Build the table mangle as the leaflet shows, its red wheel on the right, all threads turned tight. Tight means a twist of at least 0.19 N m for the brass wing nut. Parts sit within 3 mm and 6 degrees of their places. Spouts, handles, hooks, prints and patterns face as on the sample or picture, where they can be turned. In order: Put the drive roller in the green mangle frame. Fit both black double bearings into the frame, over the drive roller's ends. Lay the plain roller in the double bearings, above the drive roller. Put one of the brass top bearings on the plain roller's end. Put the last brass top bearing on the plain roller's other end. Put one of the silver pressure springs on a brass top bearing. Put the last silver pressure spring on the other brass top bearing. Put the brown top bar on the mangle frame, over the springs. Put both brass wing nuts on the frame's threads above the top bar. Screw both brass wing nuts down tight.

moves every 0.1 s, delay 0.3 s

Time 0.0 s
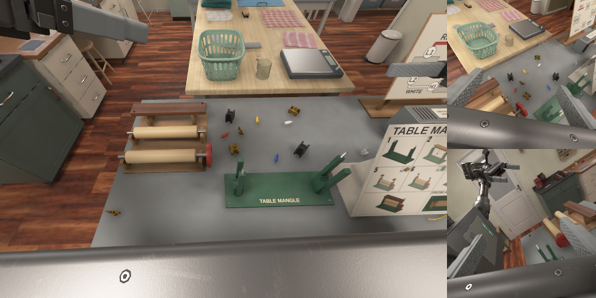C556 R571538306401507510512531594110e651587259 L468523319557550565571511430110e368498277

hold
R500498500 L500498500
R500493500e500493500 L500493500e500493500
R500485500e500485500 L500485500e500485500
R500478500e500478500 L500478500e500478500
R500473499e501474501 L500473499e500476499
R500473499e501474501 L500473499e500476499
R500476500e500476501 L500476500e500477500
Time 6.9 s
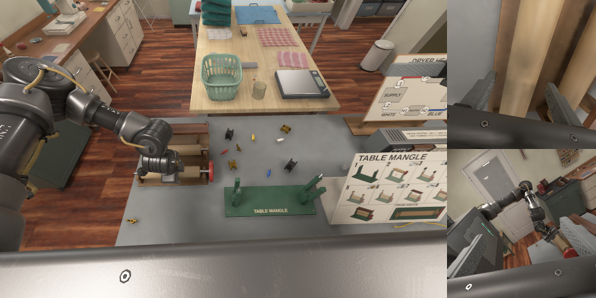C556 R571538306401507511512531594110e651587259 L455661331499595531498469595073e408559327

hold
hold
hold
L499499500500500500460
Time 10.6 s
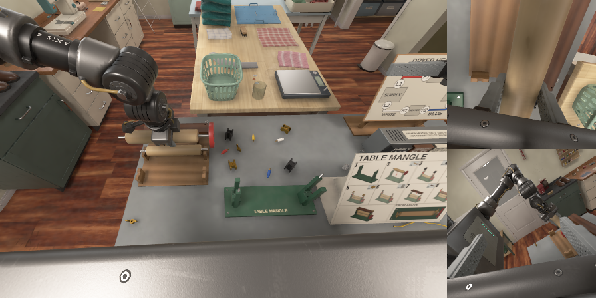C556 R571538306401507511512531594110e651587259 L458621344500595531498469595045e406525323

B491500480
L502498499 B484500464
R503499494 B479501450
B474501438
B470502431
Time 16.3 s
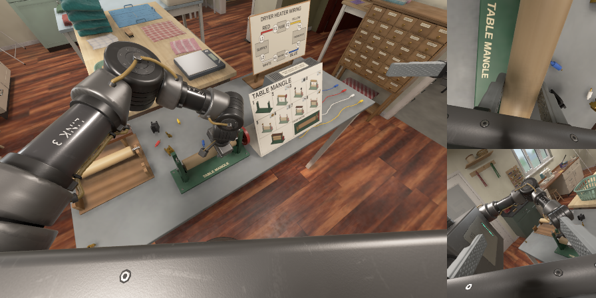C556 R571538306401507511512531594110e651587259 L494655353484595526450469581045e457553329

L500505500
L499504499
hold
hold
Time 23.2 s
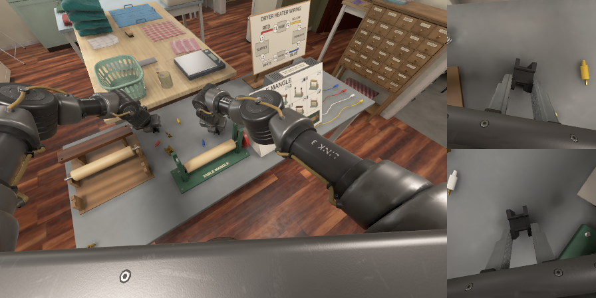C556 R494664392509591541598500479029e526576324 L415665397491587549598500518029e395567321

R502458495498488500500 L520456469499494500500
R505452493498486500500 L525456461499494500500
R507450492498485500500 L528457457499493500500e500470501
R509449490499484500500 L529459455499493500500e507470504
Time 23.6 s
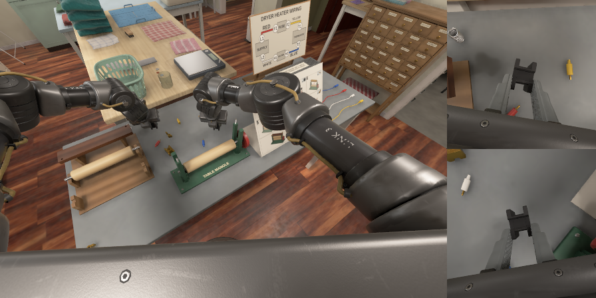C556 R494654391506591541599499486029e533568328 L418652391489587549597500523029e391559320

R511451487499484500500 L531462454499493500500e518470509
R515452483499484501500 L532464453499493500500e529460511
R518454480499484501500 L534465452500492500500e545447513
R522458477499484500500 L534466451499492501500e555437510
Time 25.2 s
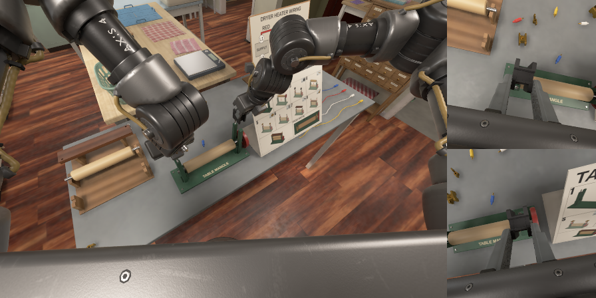C556 R519612363478591536585500553029e592534331 L461613328474586543585500552029e450504318

hold
hold
L501500499
hold
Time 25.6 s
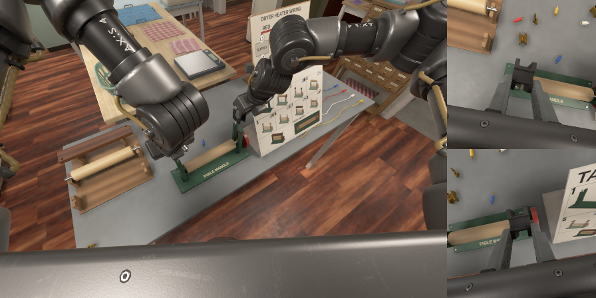C556 R519612363478591536585500552029e592534331 L461613328474587543585500553029e450504318

hold
hold
R500502500 L500502500
R500506500e502501500 L499505500
R500511499 L499510500
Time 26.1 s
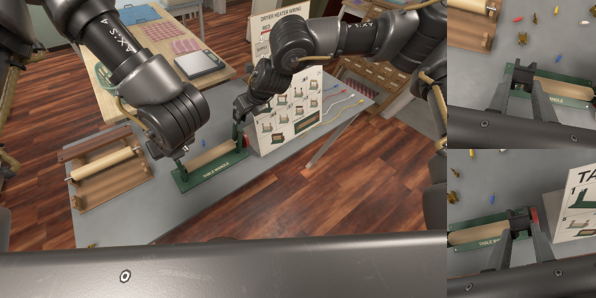C556 R519612363478591536585500552029e592534331 L461613328474587543585500552029e451504318

R500514499 L499515500
R500518499500499501500 L499518501
R501520499 L499520500
R501522500 L500522500
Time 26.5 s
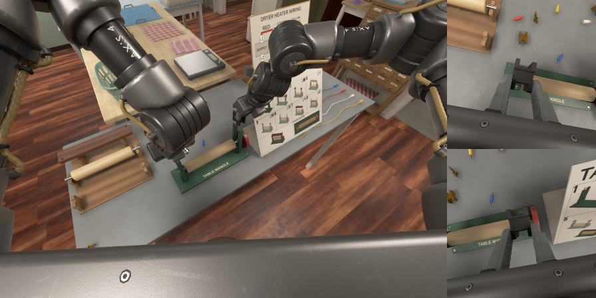C556 R519615363478591536585500552029e592535331 L461616328474587543585500552029e451506319

R500525500 L501526499
R500530500 L500530500
R500534499 L500535500e509534510
R500537499 L500537500e509536509
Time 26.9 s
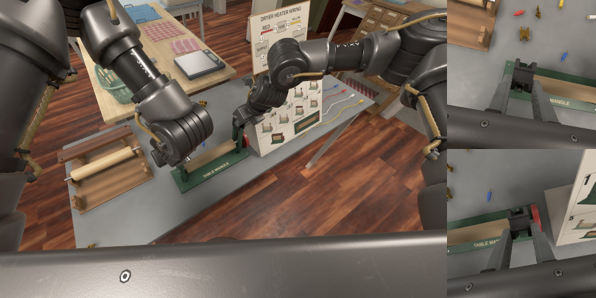C556 R519623363477591535585501553029e592541332 L461624328474587543585500553029e453514322

R500536500 L500537499
R501531500 L500530499e498535508
R500522500 L500523499e492532507
R500514499 L500514500e492520505
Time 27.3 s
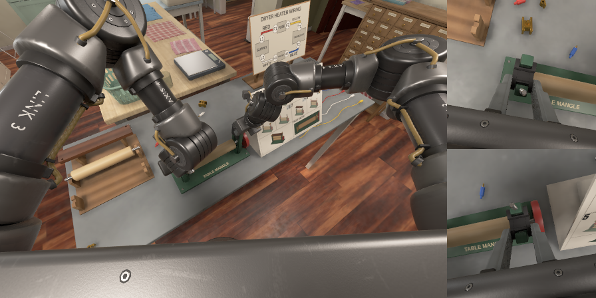C556 R519639363477591535585501553029e592554332 L461641328474587543585500553029e458532327

R500507499 L499507500500500500500e496511502
R500502499 L500502500e498502501
hold
hold
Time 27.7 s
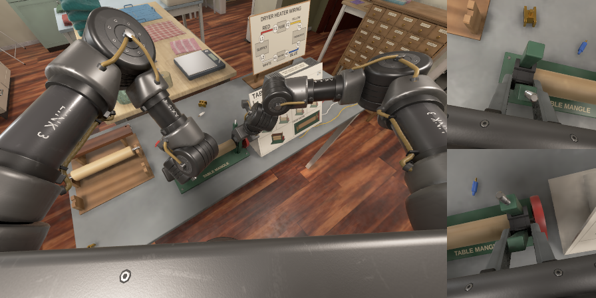C556 R519646363477591535585500553029e592558332 L461647328474587543585500552029e456540329

hold
hold
hold
hold
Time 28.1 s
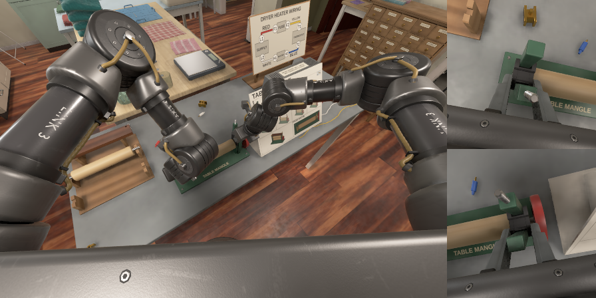C556 R519646363477591535585501553029e591559332 L461648328474587542585500553029e455541329

R500500500
L499500500
hold
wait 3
R500500500500500500512 L500499499500500500512
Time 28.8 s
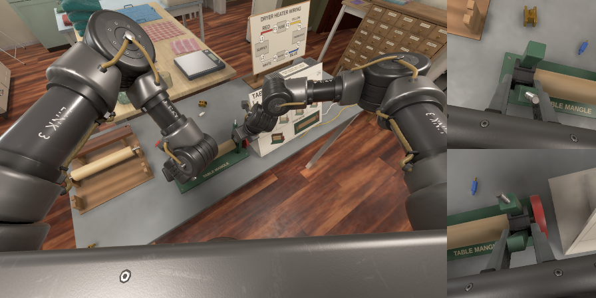C556 R519646363477591535585500553029e591559332 L461648328474587542585500553029e455541329

hold
L500500500
hold
L500500500
hold
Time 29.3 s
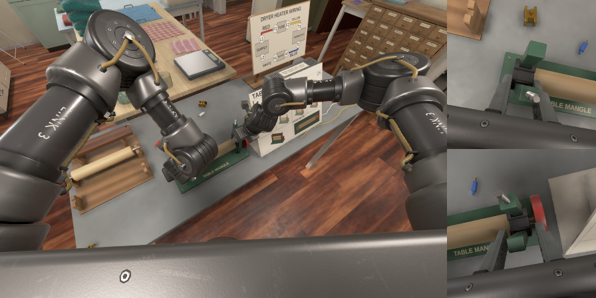C556 R519646363477591535585500553041e591559332 L461647328474587542585500553029e455541329

hold
hold
R500499499 L500498499
R500498499 L501495498
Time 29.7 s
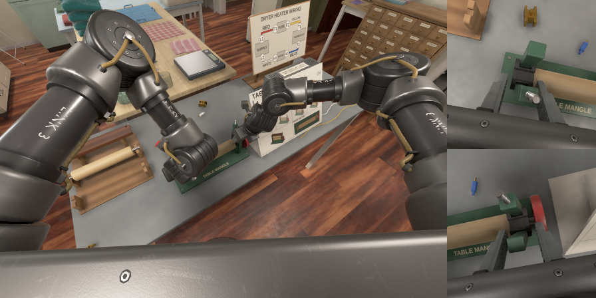C556 R519646363477591535585500553041e591559332 L461648328474587542585500553041e455541329

R501494498 L504487494
R503490496 L507477489
R505484493 L509465486
R506478491 L510454485
R507471489e507475499 L505450491500496498500
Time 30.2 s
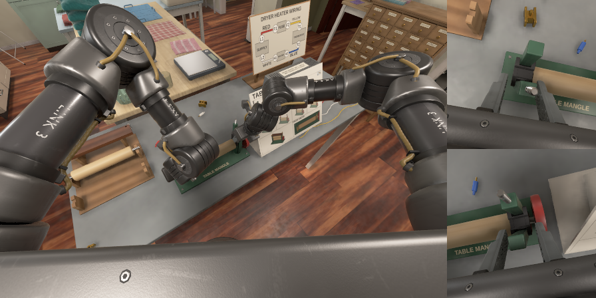C556 R519645362477591535585501553041e592558332 L462644326474587542585500553041e456539328

R508467486 L495452502501490495500e479445487
R508464484500500499504 L480463514502484492500e460452490
R508462483 L466475523503480489500
R512464482500500500511 L454490526504477488507
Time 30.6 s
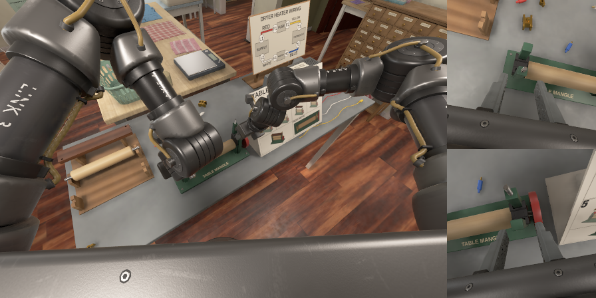C556 R521634359477591536585501553041e594551332 L464626322474587542583498555041e459523324

R516465482 L445500526504475487500
R521466483499500500507 L441508521504474487513
R526467486 L439513516504473487500
R530470490500500499505 L439516510504473488507e412529482
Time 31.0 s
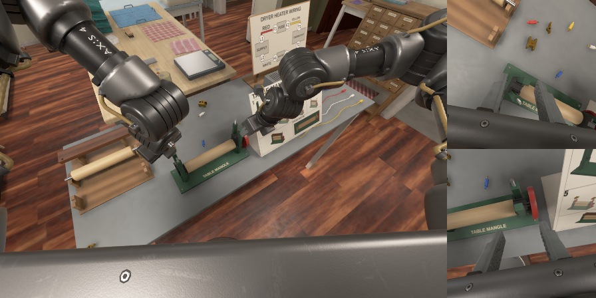C556 R526620352477590536585500553052e599539330 L450618331476589539563484576041e437510322

R531472493 L438518506504473488500e412533473
R529476496 L439520503503473488506e416538464
R524481498 L438522500503473488500e421542455
R518487498 L439523498503473489505e430541450
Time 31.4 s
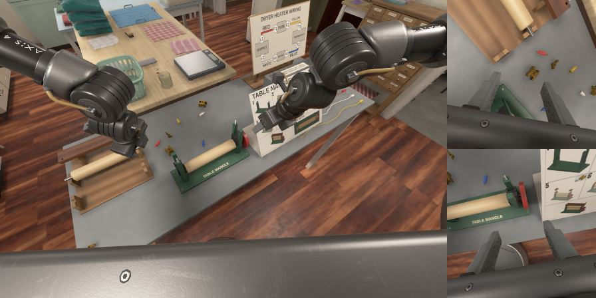C556 R537608346477590536585500553064e609530323 L426623337478591534527472592061e401517318

R512491499 L438523496503472489500e440540446
R507495500 L442522496503473490500e453535449
R504498500 L447521496502476491500e464531454
L458517499502481493500e476523465
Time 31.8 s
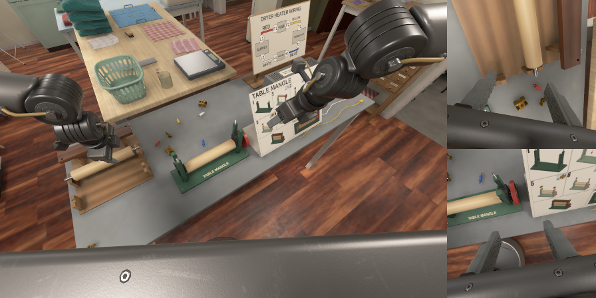C556 R546600345478591536585500553064e619525315 L402632338481594530486467594072e369533302

L470513500501486495500e486514477
L484507501501492497500
hold
hold
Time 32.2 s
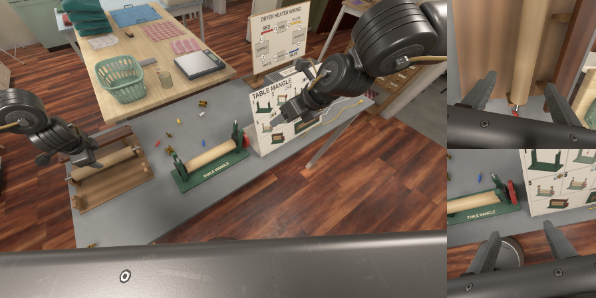C556 R547599345478591536585500553064e622525314 L382640337484595527454469583072e354545284

hold
hold
L499504501
L498509503
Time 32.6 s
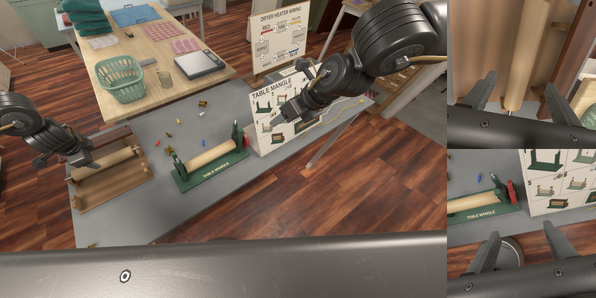C556 R547599345478591536585500553064e621525314 L379641337484595526450469581072e352547280

L496517505
L495523507
L495529509
L495531509500500501500
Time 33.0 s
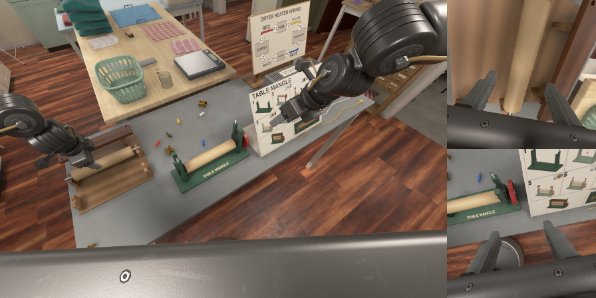C556 R547599345478591536585500553064e621525314 L378644338484595526450469581072e352548281

L495529508
L495526507e506510510
L496521506
L497517505
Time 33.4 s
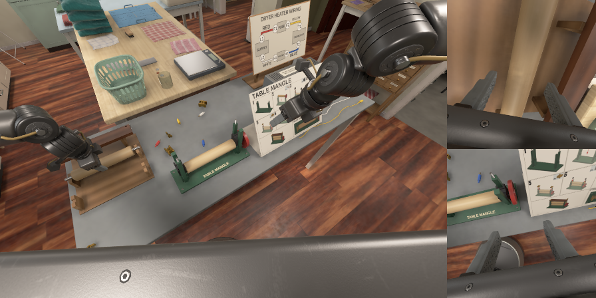C556 R547599345478591536585500553064e621525314 L376655341483595526450469581072e354553285

L498512503
L499507502
L499503500
L500501500
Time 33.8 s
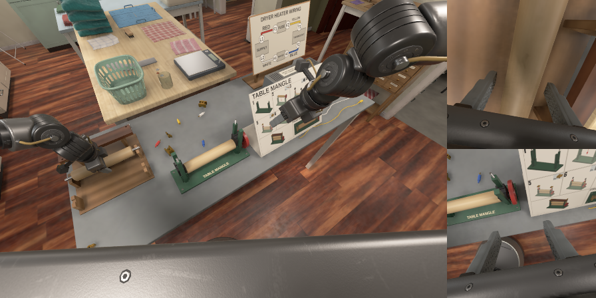C556 R547600345478591536585500553064e621525314 L375664344483595526450469581072e356557288

hold
R500500500 L500500500500500500460
L500499500500500500460
L500499500500500500460
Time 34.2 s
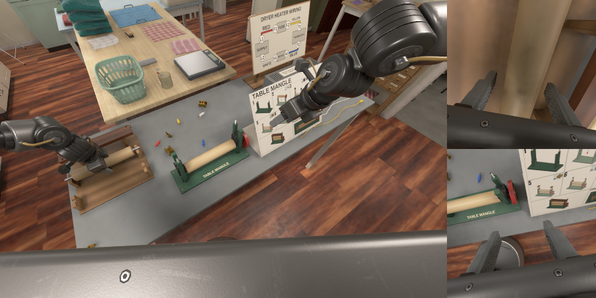C556 R547600345478591536585500553064e621525314 L374665344483595526450469581072e357559289

L500500500500500500460
L500500500500500500490
L500500500500500500490
L500500500500500500490
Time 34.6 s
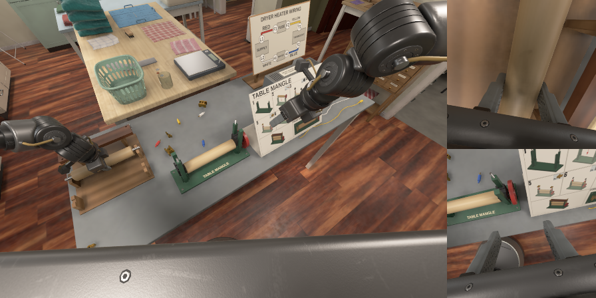C556 R547600345478591536585500553064e621525314 L374665344483595526450469581045e357559288

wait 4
L500496500
L500490500
L501479501
L504468500
L516458499
L529455499
